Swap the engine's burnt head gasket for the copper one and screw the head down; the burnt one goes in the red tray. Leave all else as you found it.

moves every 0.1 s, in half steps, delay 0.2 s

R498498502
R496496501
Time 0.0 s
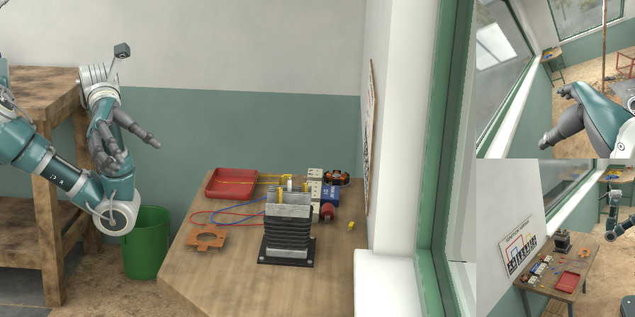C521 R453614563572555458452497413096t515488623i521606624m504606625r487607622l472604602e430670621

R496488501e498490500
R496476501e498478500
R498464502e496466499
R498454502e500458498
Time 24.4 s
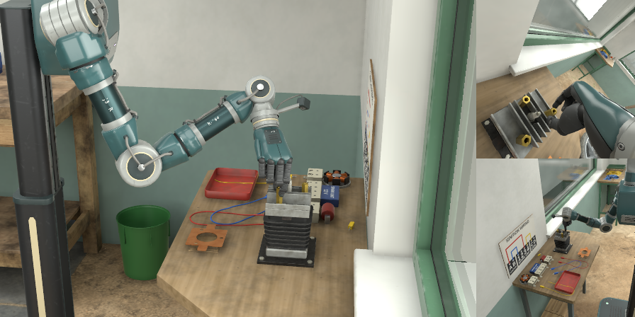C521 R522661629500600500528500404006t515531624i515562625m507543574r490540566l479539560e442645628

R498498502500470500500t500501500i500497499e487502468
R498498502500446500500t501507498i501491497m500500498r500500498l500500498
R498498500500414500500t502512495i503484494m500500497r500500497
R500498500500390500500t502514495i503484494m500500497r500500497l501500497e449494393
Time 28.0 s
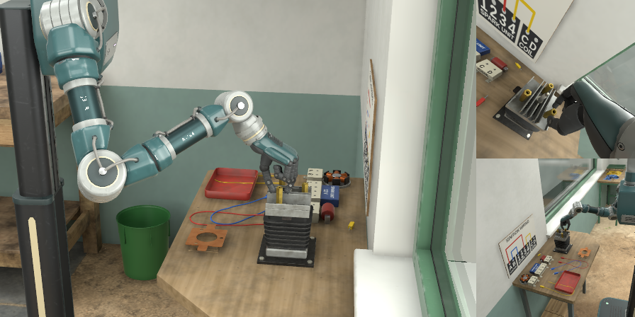C521 R522661629500600501596500472009t515530624i515564626m507544569r490542561l479538556e431642600

R495500505498610502500m500500502r500500502
R495500507498586502500m500500502r500500502e551496579
R495500505498552502500m500500502r500500502l500501501
R496498503498524502500m500500502
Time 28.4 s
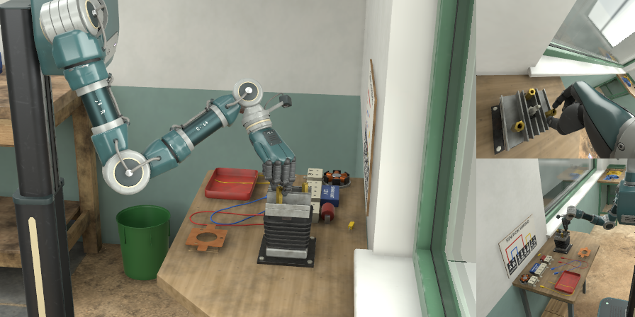C521 R522661629501600501547500411010t515529625i515564626m506544571r490541563l479538558e440645622

R496498503498506502500m500500502r500499501
Rr500499501
R499500504t500502500i500499500
Rt500507500i501495500
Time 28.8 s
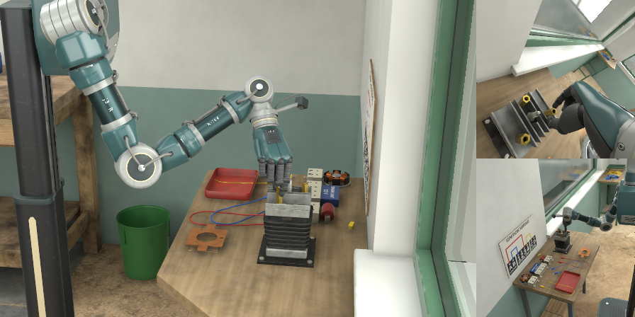C521 R522661629500600500531500405010t515529625i515564626m506544574r490541565l478539559e442644624

R499500504500498500500
R498500502500494500500t500503500
R498500502500492500500t500505498i500494498
R498498502500478500500t501511496i501488496m500500497r500500497l501500498
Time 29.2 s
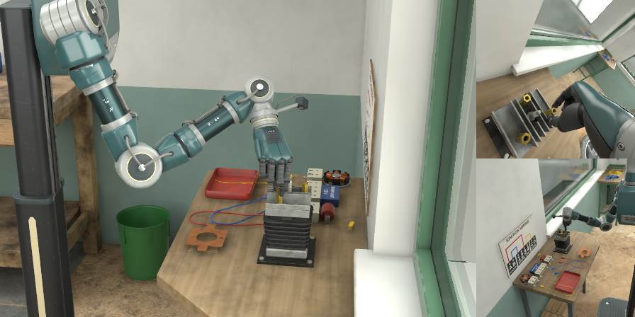C521 R522661629500600500533500406003t515534625i516561626m506544574r490540566l478539559e442644624

R498498502500458500500t502517494i503484494
R498498500500426498500i503484494m500500497r500500497l501501497
R500498500500398498500t501517494i503483494m500500497r500500497e452492398
R500496502500380500500m500500497l500500498
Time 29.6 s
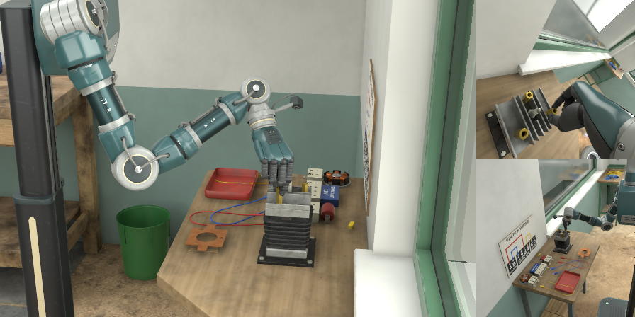C521 R522661629499600500559500419001t515536624i516559625m506544571r490540563l479540557e438645616

R500498502500376500500m500500497r500500497l500500498
R500498502500374500500t502517494m500500497l500500498
R501498504502374498500m500500497r500501497l500501498
R501498504502376500500
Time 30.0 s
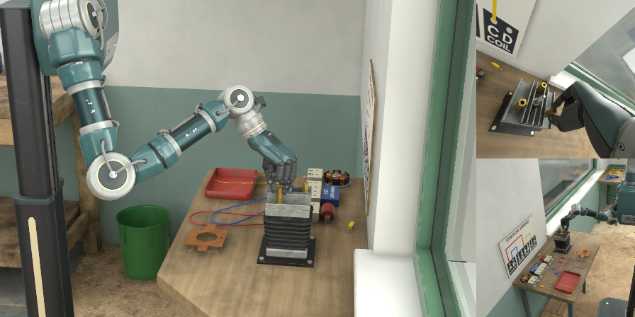C521 R522661629499600499598501481001t515536624i516559625m507544568r490540560l479540554e429638592

R501498504502382500500m500500497r500501498l500501498
R500498502502386500500
R500498502502386500500i502485494m500501498r499501498e554458484
R500498502502384500500
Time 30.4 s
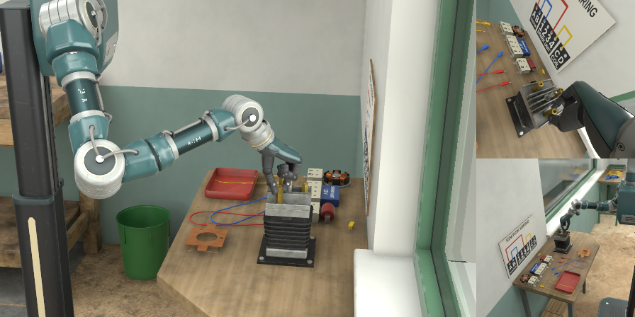C521 R522661629500600499572501570001t515535624i516559625m507544564r490541557l478541552e434624576

R499498504502380502500
R499500504500376502500
R499500504500374500500
R499498504500388500500
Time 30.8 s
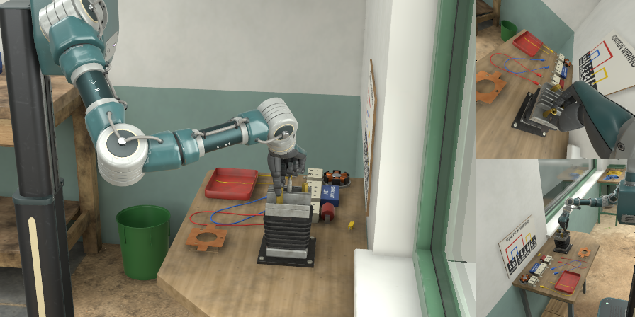C521 R522661629500600500507500600002t516535624i516559625m507545563r490542556l478541551e450618580

R497498505500432502500
R496498503
Rt498517493r500501500l500501499
hold
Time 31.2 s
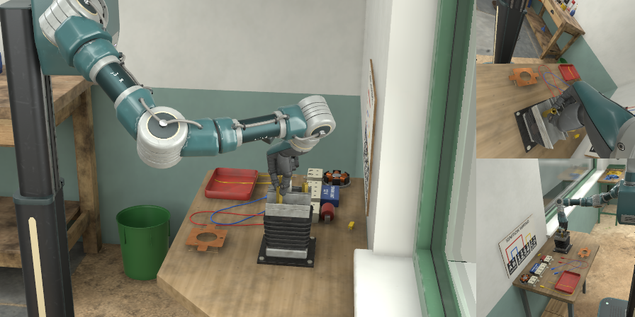C521 R523661629500600501447499585002t517535624i516559625m507545563r490542556l478541551e461615586

R498498502498502500500t499511496i502489496
R498498502500508500500t501503499i501497499r500499500l500499501
R498498502500528500500t501499500i500501500
R498500502500570500500t501498500
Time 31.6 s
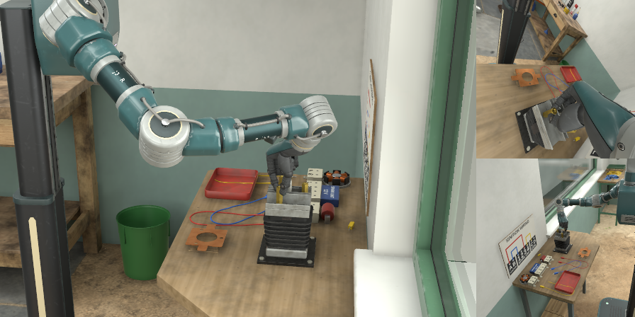C521 R522661629500600500448500585002t516535624i516559625m507545563r490543556l478542551e461615586

R498500500498606500500t500498500i499502500
R496498499500622500500t500498500i499502500
R496498501500624500500t501498500i500503500
R497498505500620498500e414534481
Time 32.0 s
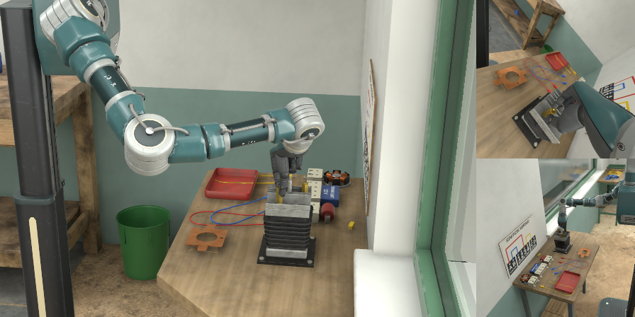C521 R523661629500600500499500600007t517532624i515562625m507545563r490542556l478541552e447619578

R499498504500616498500t499498500i500501500m500498503r500500503l500500502e425550510
R499498504500616498500m500499504r500499504l500500503
R498498502500616498500t498499500m500499508r500499507l501500504e455556547
R496498503500620498500l501498505
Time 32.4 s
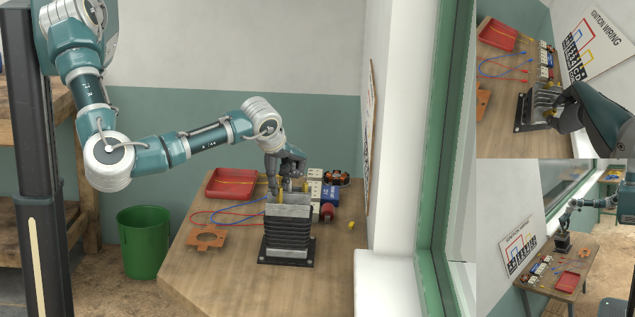C521 R522661629500600500574500567009t517530624i515564625m507544565r490541558l477541553e432628578

R496500503500624500500m500500503r500500504
R498500502500626500500m500500502r500500502l501499503
R496500503498628500500m500500502r500500502
R496500503498628500500
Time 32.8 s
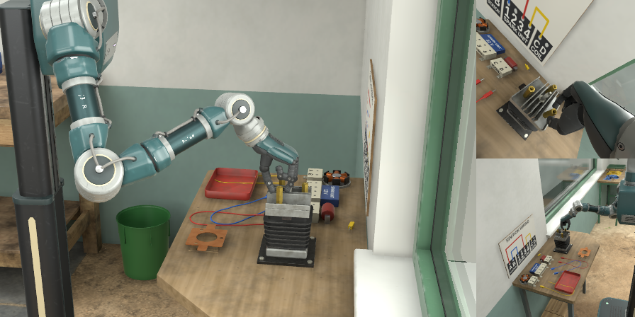C521 R522661629500600501599500489009t515530624i515564625m507543571r490540564l478539558e429641596

R495500505498626502500m499500502e560514614
R495500505498608502500
R496498503496582503500
R496500503498548502500e527496557
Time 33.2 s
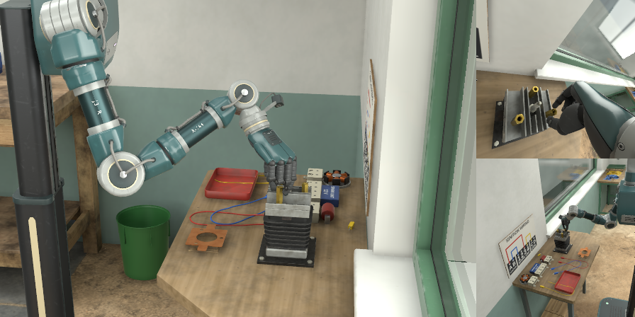C521 R522661629501600501548500412009t515530624i515564625m506543574r490540566l479539559e439645619

R496498503498520502500
hold
hold
R499500504500498500500t500502500i500498500
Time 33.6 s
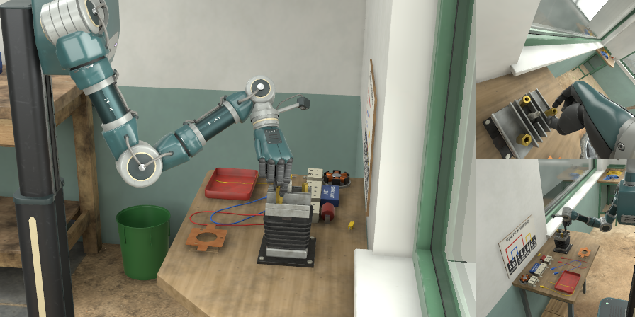C521 R522660629500600500528500404009t515530624i515564625m506543574r490540566l479539559e443644626

R499500504500496498500t499505500i500495500
R499500504500494498500i500495500
R498498502500490500500t500505500i501495500
R498498502500470500500t501503499i501496498
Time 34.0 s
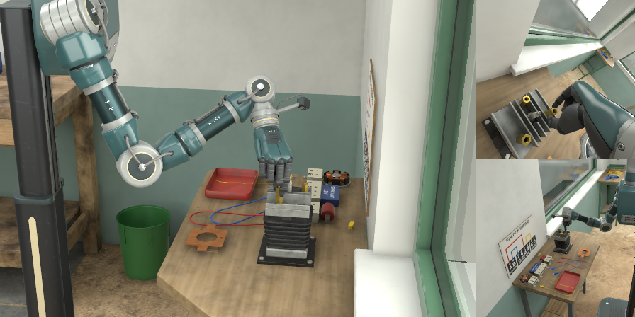C521 R522661629500600500530500405005t515533624i515562626m506543574r490540566l479539559e442645626

R498498502500446500500t501507497i501491496m500500498r500500498l500500498
R498498500500414500500t501510496i501488495m500500497r500500497
R498498500500390500500r500500497l501500497e449492391
R500496502500376498500t500511497i502488497m500500497r500500497
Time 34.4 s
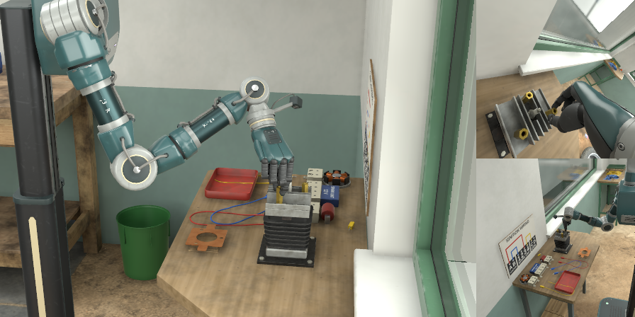C521 R522661629499600500562500422002t516535624i516559625m506543572r490540564l479539558e437645617

R500496502500374498500t500512496i502487496m500500497r500500497l501501498
R500496502500374498500t501515495i503486495m500500497r500500497l500500498
R500498502502374500500m500500497r500500497l500500498
R500498502502376500500t501516494i503485494m500500497l500500498
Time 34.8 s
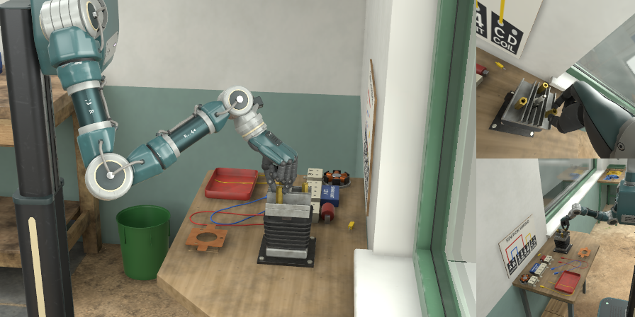C521 R522661629500600499599500487002t516535624i516559625m506544569r490540561l479540555e429639592

R500498502502380500500m500500497r500501497l500501498
R500498502502382500500e550446460
R500498502502380500500m500500497l500501498
R500498502502378500500
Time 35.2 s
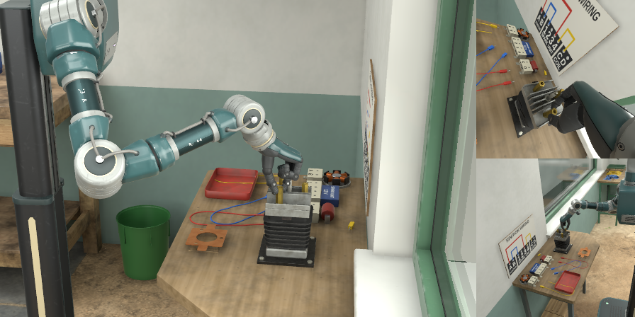C521 R522661629500600499574501567001t515535624i517558625m506544566r490541558l479540553e435625577

R500498502502376502500i501485495m500501498r500501499l500501499
R500498502500374502500
R499498504500376500500
R499498504500414500500r499501499
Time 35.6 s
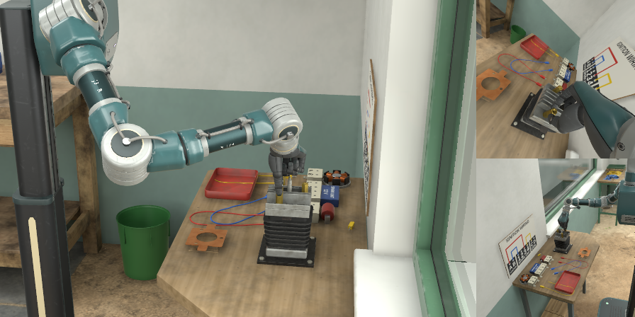C521 R522661629500600500497500600001t516535624i517559625m506544563r490542556l478542551e452619582

R498498502500462502500
hold
hold
R500500502498506500500t500513496i502487495
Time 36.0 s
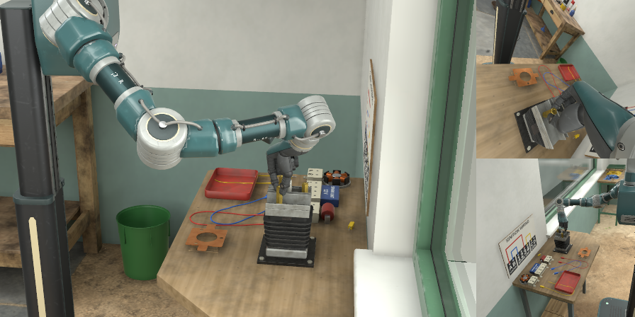C521 R522661629500600501450499587002t517535624i516559625m506545563r490543556l478542551e461615586

R500500502498522500500t500506498i501494498
R498500502498560500500t500499500i500501500
R498500502498598500500t500499500
R498500500500618500500t500499500i499502500
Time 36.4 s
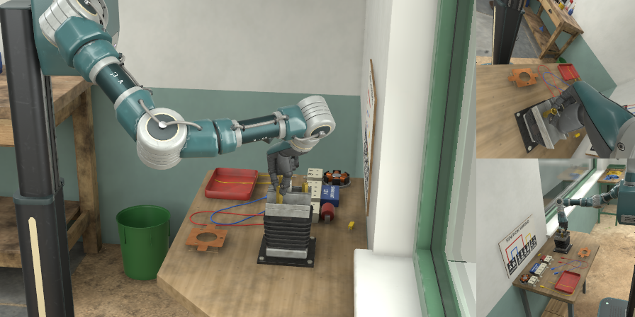C521 R522661629500600500460500591003t516535624i517559625m506545563r490543556l478542551e457617584

R498498500500622498500t501498500i500502500e403530462
R496496503500620498500i500502500
R497496505500616498500
R499498504502614498500t499499500i499502500m500499504r500500503l500499503e441534509
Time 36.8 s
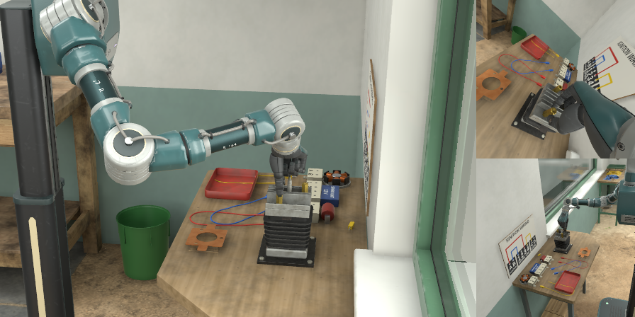C521 R522661629500600499548501587007t517532624i516562626m506545563r490543556l478542551e439623577

R499500504502612498500r500499503
R498500502500614500500m500498505r500498507l501498506
R498498502500620500500t499499501m500498504e491570588
R498498502500624500500r500499504
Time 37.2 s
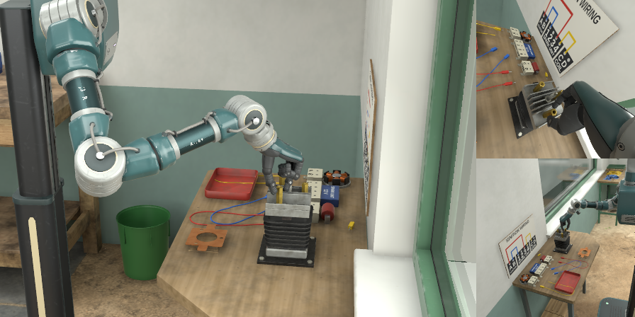C521 R522661629500600500593500536009t516530624i515565626m506543566r490542559l478541554e429631582

R494500503498626500500m500500502r500500502l500500502
R496500503498626502500m500500502r500500502
R497500505498624502500m500500502r500500502
R495500505498610502500m500500502l501500501
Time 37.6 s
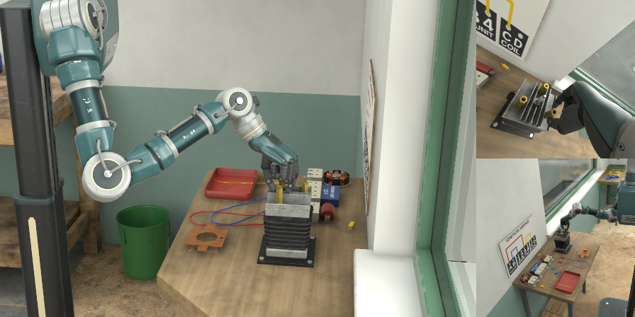C521 R522660629501600501582500443009t515529625i515565626m506542570r490540564l478539558e433644606

R495500505498586502500e548496578
R494500503498554502500m500501502
hold
hold
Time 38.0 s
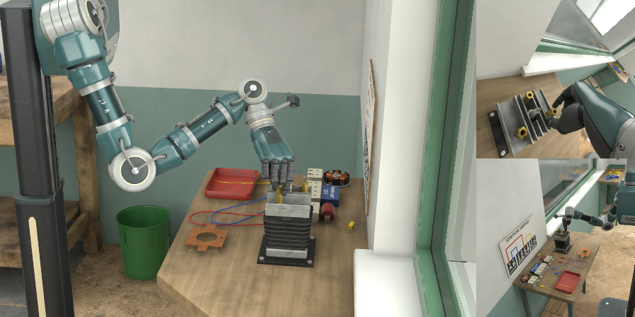C521 R522660629501600501537500407009t515529625i515565626m506541572r490540566l479539559e442644623

Rm500501501
Rt500502500i500498500m500501502
Rt500507500i500494500
Ri500494500m500501501
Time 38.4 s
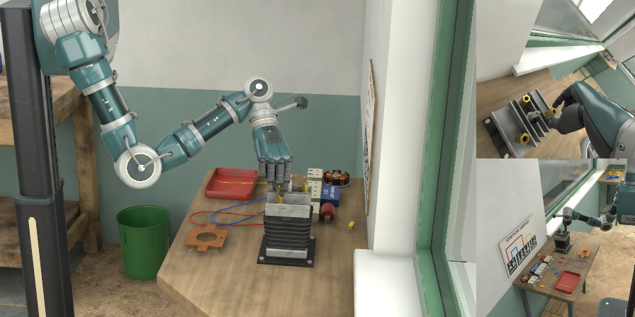C521 R522660629500600500532500405009t515529625i515565626m506542573r490540566l479539559e442644623

R499498504500496500500t500505499i500496499
R499498504500492500500t501509497i502491497m500500498r500500499l500500499
R498500502500478500500t502514495i503485495m500500497r500500497l500500497
R498498502500458500500t502514495i503484494m500500497
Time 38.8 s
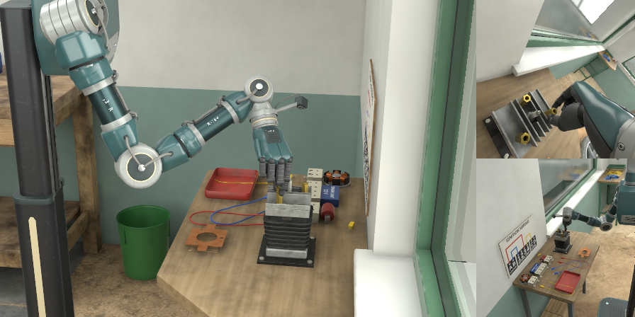C521 R522660629500600500534500406003t515535625i515561626m506544574r490540566l479539559e442644623

R498498500500426500500t502515494i503483493m500500497r500500497l501501497
R500498500500398500500m500500497r500500497e452490398
R500496502500380498500t502516494i502484494m500500497l501501498
R501496504500376498500m500500497r500500497l500500498
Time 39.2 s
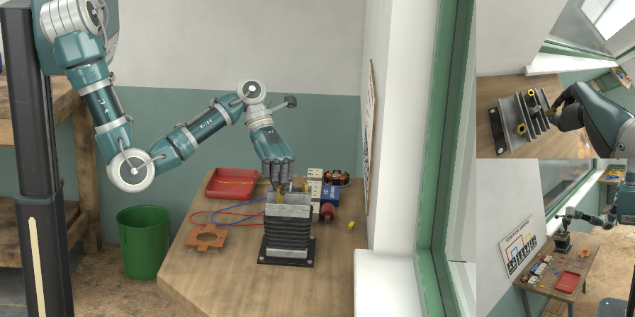C521 R522661629499600500567500426001t515536624i517559625m506544571r490540562l479540556e435644610

R501496504500374498500
R501498504500374500500m500500497r500501497l500500498
R501498504502376500500
R501498504502382500500m500500497r500501498l500501498
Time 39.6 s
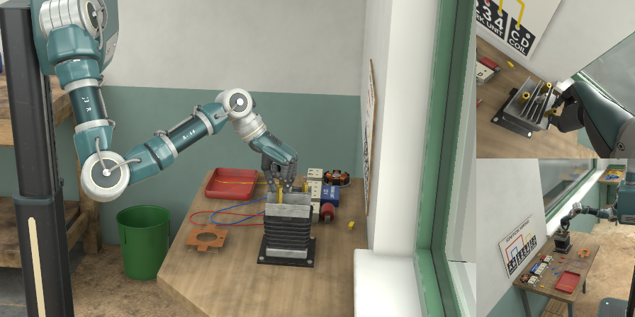C521 R522661629500600498599501515001t515535624i516559625m507544567r490540559l478540553e429634586

R501498504502386500500
R501498506502386500500e563430460
R499498504502384502500m500501498r500501499
R498498502502380502500
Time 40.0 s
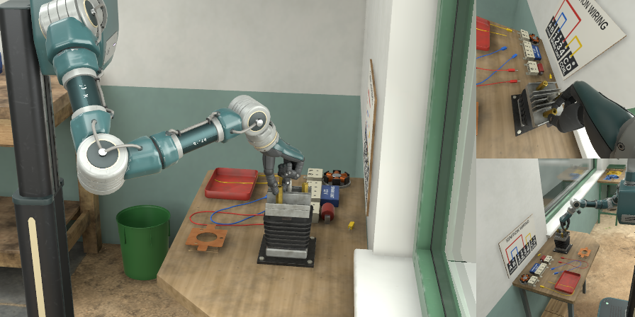C521 R522661629500600499564501577002t516535624i516558625m507544564r490541557l478541551e438620574

R499500504502376502500
R499500504500374500500
R497498505500388500500
R497498505500432502500
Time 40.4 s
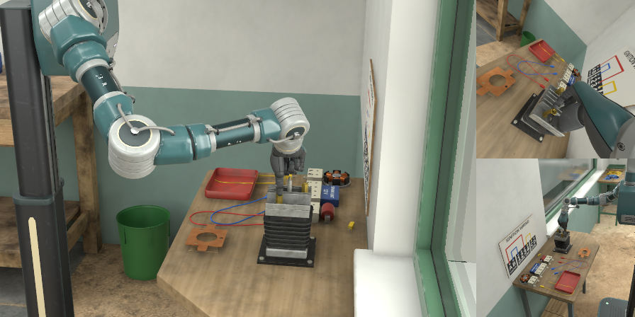C521 R523661629501600500474500597002t517535624i516558625m507545562r490542556l478541551e456614580

hold
hold
R496498503498498500500t498517494r499501500
hold
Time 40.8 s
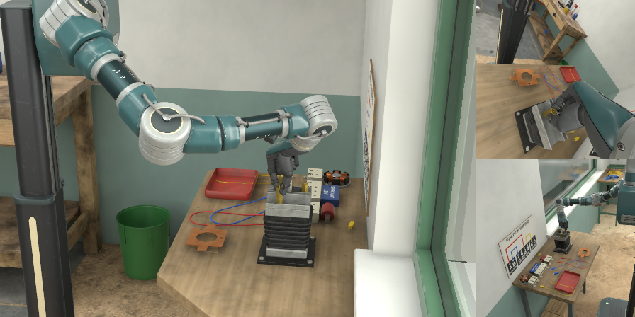C521 R523661629500600501447499585002t518535624i516558625m507545562r490542556l478541551e462612585

hold
R498498502500508500500t499511497i501490497
R498500502500522500500t500503499i500498499
R498500502500560500500t500499500i500501500e458508466
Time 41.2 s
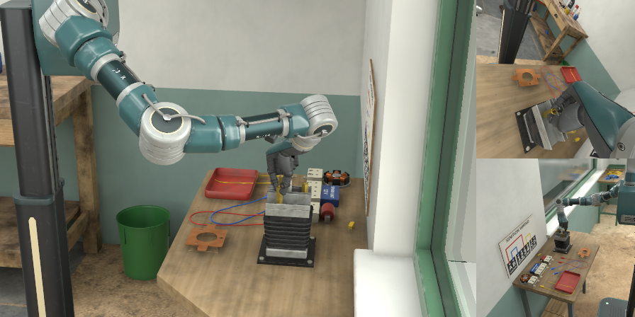C521 R522661629500600501447500585002t517535624i516558625m507545562r489543556l478541551e462613585

R498500502498598500500t500499500i500501500
R498498500500620500500t500499500i500502500
R496498501500624500500t501498500i500502500
R496498503502620500500i500502500e412536479
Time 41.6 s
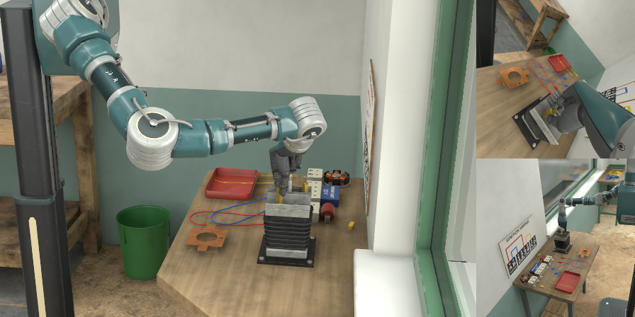C521 R523661629500600500494500600006t516532625i516561625m507545562r489543556l478541551e449615576

R497498507502618498500t501498500m500500501r500499500e415576525
R499500504500620498500t499499500m500500502r500500502l501498503e427586550
R498500500498620500500t499499500i500501500m500499507r501497504l501497503
R498498498498622500500l501498503e471566571
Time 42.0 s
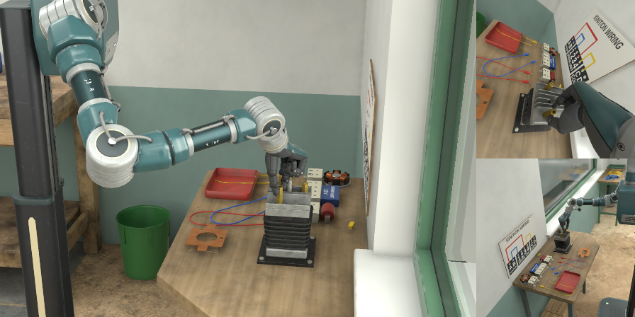C521 R522661629500600500578500563009t517530625i516563625m507545563r490542557l478541552e432627578

R498498500498624498500t499500500r500498503
R496500503498626498500i499500500m500499503l500500502
R496500503498626500500m500499503r500500502l500501504
R496500503498626502500m500499503r500500502
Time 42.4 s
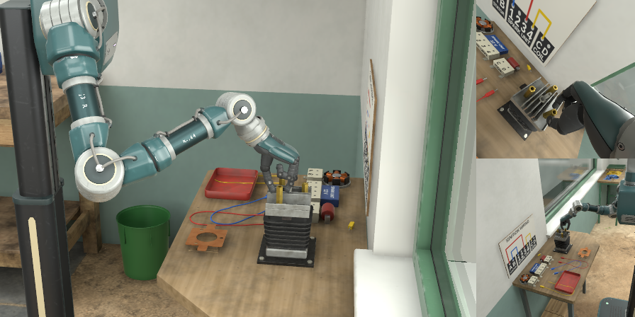C521 R522660629500600501600500493009t516530625i516564625m507544569r490540561l479539555e429640595

R496500503498624502500r500500502e558516613
R495500505498604502500m499501502r500500502l500500502
R494500503498580500500r500500502
R494498503498548502500
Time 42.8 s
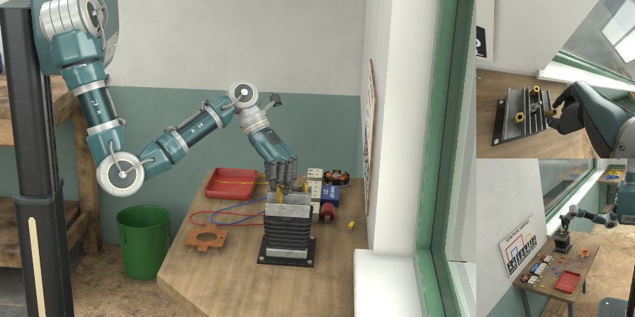C521 R522660629500600501559501420009t515530625i515564626m507542572r490539563l478540558e439645618

R496498503r500501502
Rm500500501
R498500502498500500500
hold
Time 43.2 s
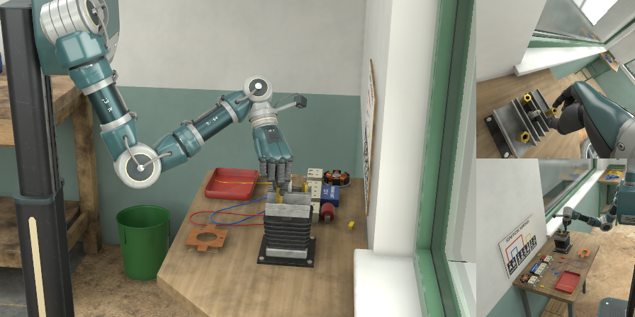C521 R522660629500600500534500406009t515530625i515564626m506543574r490540566l478539560e442644624

hold
R496498503500498500500t499502500i500498500
R496498503500496500500t500506500i501495500
R496500503500494500500i501495500e500498488
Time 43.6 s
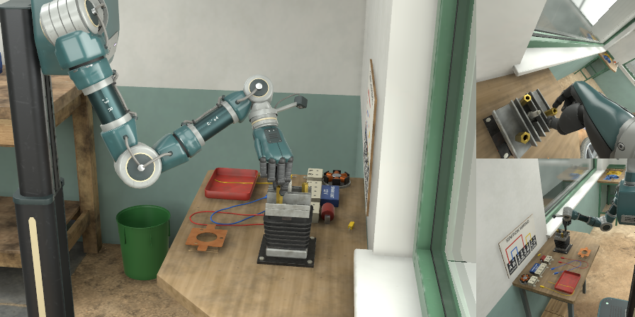C521 R522660629500600500534500406009t515530625i515564626m506543574r490540566l478539560e442644624

R498500502500490500500t500502499i500497499
R498498502500470500500t500505498i501493498m500500498r500500498l501500499
R498498502500446500500t501510496i502488496m500500497r500500497l501500497
R498498502500414500500t501513496i502486495m500500497r500500497
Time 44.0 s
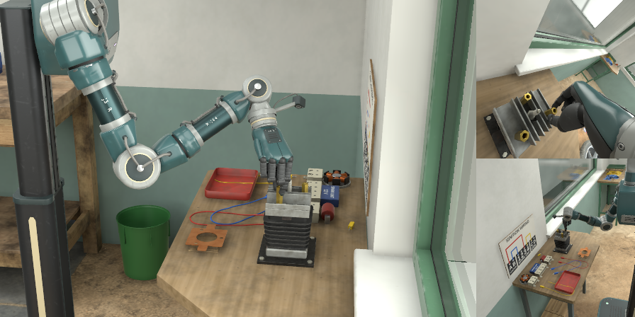C521 R522660629500600500544500410003t515534624i516561625m506543574r490540566l478539560e441644620

R500498502500390498500t501512496m500500497r500500497l501500497e450486388
R500498502500376498500t501513496i502486495m500500497r500500497
R500498502500374500500t502515495i503485495m500500497r500500497l500500498
R500498502502374500500m500500497r500500497l500500498
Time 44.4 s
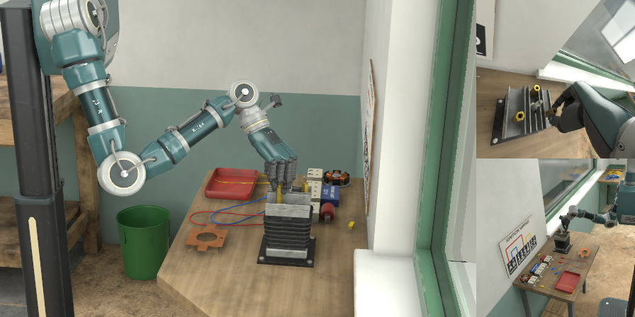C521 R522661629500600499587500451001t515535624i516559625m506544571r490540562l479539556e432642600

R501498504502376500500t501515495m500500497l500500498
R501498504502380500500i502485494m500500497r500501497l500501498
R501498504502384500500
R501498504502384500500t502516494m500500497l500501498e550438460
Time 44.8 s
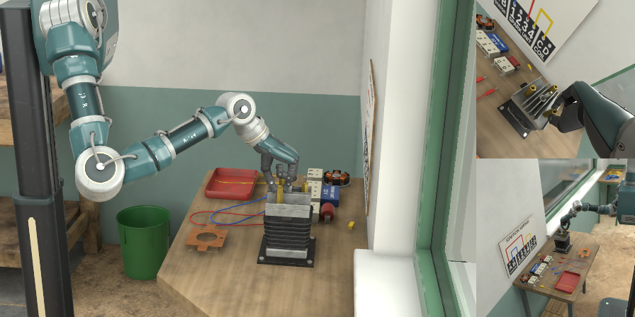C521 R522661629500600499593501537001t515535624i517559625m506544567r491540559l479540554e431628579

R500500502502386500500i502486495r499501499
R500500502502384502500
R499500504502378502500m500501499r499501499l500501499
R499500504502374500500
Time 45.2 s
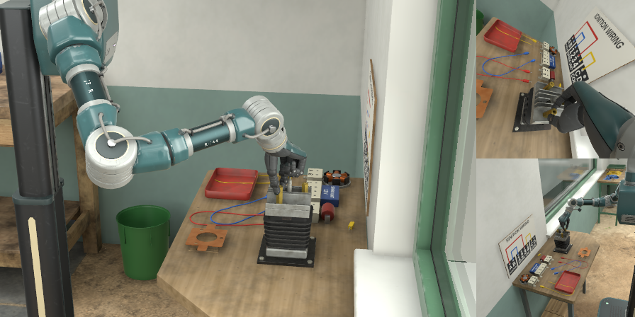C521 R522661629500600499538501592001t517535624i516558625m506544564r490541557l478541552e443619575

R499500504500374500500
R497498505500404502500t499515495r500501499
R497498505498452502500
hold
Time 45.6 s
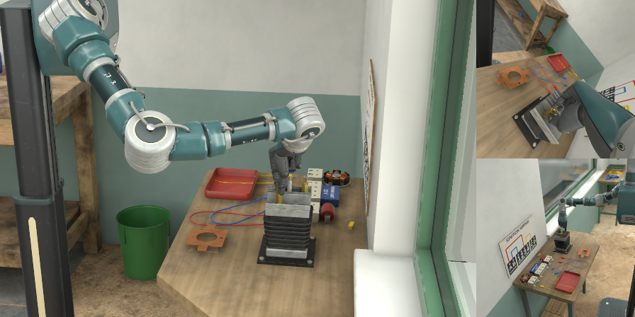C521 R523661629501600501455500589001t518536624i516559625m506545563r490542556l478542551e461614585

R496500503498498500500
hold
R499500504t499515495
R499500504500504500500t499507498i501493498
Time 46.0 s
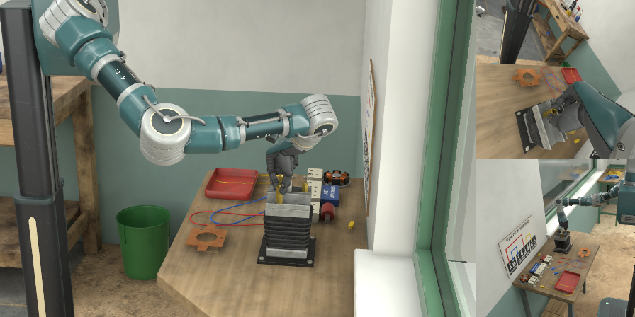C521 R522661629500600501445500583002t517535624i516559625m506545563r490543556l478542551e462613586

R498500502500512500500t500499500i500501500
R498500502500544500500
R498500502498586500500t500499500i500502500
R498500500498614500500t500499500i500502500
